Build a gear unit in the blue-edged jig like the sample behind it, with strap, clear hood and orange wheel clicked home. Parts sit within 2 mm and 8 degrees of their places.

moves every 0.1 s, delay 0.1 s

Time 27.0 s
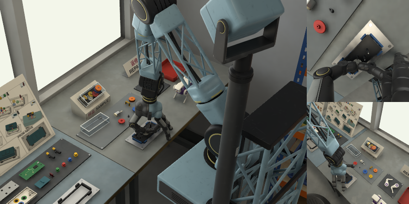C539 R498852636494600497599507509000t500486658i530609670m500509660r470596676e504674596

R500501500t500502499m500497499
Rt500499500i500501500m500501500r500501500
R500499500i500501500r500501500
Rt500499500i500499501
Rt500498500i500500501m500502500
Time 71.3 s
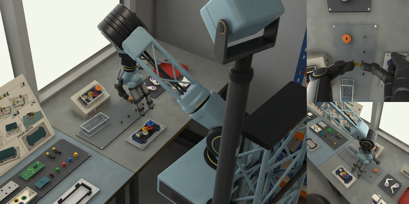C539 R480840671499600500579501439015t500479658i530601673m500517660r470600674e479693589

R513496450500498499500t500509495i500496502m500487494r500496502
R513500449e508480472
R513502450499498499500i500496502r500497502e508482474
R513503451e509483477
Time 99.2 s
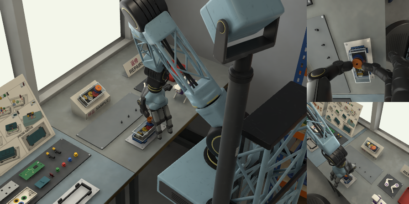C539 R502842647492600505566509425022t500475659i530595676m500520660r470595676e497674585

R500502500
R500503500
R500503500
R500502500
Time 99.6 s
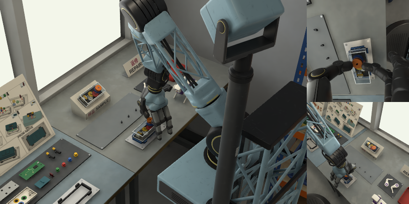C539 R502844647492600505565510425022t500475659i530595676m500520660r470595676e496675585

hold
hold
R500501500
R500502500
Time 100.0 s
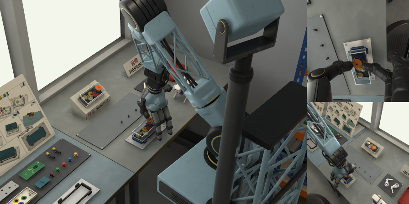C539 R502844647492600505565510425022t500475658i530595676m500520660r470595676e496675586

R500504500
R500506500
R500508499
R500509499
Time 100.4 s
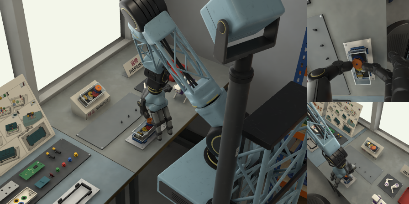C539 R502845647491599506565510425022t500474658i530595676m500520659r470595676e496675586

R500509500
R500510500
R500510500
hold
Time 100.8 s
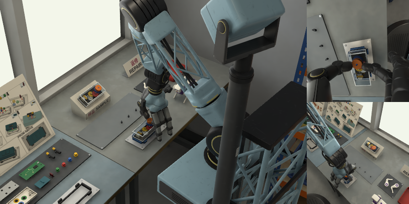C539 R502845647491599506565510425023t500474657i530595676m500520658r470595676e496676587

hold
R500507499
R500504499
R500502499
R500500499
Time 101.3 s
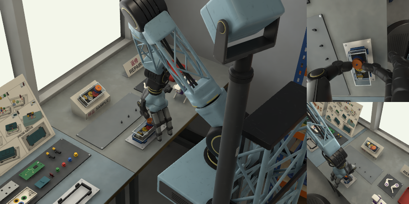C539 R502845647491599506566510425022t500474657i530595676m500520659r470595676e496675587

R500499500
R500498500
R500497500m500485493r500499500
hold
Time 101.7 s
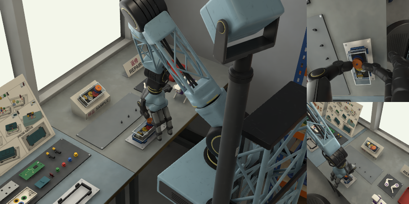C539 R502844647492600505565510425022t500475658i530595676m500520660r470595676e497675586

hold
hold
R500502500t500506498m500491496
R500504500t500501499m500498499
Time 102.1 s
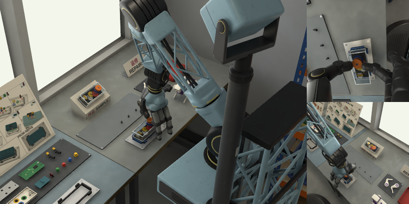C539 R502844647492600505565510425022t500475659i530595676m500520660r470594676e496675586

R500502500t500499500m500501500
hold
R500500500t500499500m500502501
R500499500t500498500m500502500
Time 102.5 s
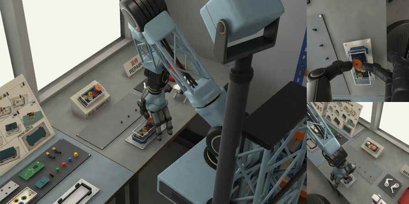C539 R502844647492600505565510425024t500474658i530595676m500521660r470594676e496675586

R500495500t500495500m500505500
R500490500t500496500i500513493m500506500r500514493
R500482500t500498500i500520488m500504500r500517491
R500474500i500520487r500517490e507487478
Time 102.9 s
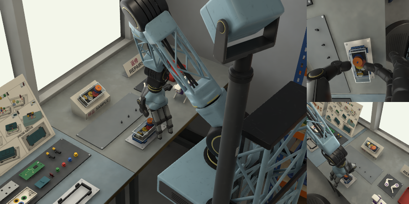C539 R502838647491599505566510425033t500470658i530609669m500527660r470607670e498673583

R500467499i500515489r500516489e510484472
R500463499t500501500i500511491r500514489e513483470
R501463500i500508494r500511492
R500467500i500505496
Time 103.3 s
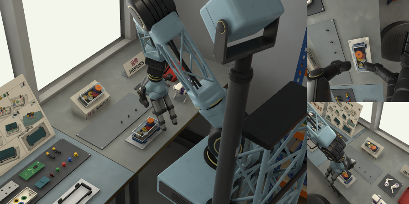C539 R503824646491599505565510425032t500471658i530622659m500527660r470622659e504665571

R500476500
R500485500r500501499
Ri500503497
R500499501
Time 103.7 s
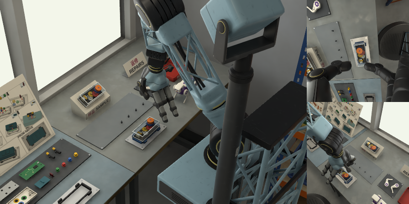C539 R502817646491599506565510425032t500471658i530621661m500527660r470624657e508662566

R500500500
hold
hold
Ri500504496
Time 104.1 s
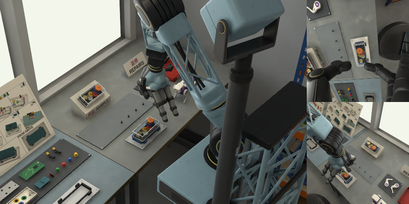C539 R502817647492599505565510425032t500471658i530622659m500527660r470625657e508662565

hold
hold
Ri500503497
hold
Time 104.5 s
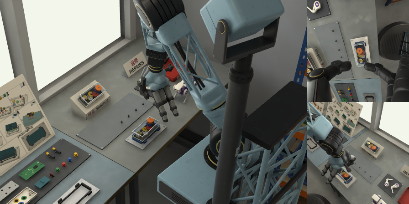C539 R502817646492599505565510425032t500471658i530622660m500527660r470625657e508662565

hold
Ri500503497
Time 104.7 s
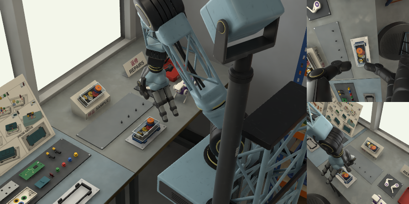C539 R502817646492599505565510425032t500471658i530621660m500527660r470625657e508662565

hold
hold
Ri500503497
hold
hold
Ri500503497
hold
Ri500503497
Ri500503497
Ri500503497
Ri500503497
hold
Ri500505496
hold
hold
Ri500505496
Ri500505496
done
